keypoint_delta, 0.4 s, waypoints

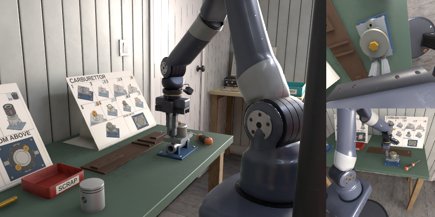R 32 292 985, -1 100 1, 87 1 -49, 8. Base. Camera 382, 0 21 98, 100 0 0

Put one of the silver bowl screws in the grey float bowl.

R501505500506499496492499504 B500500500
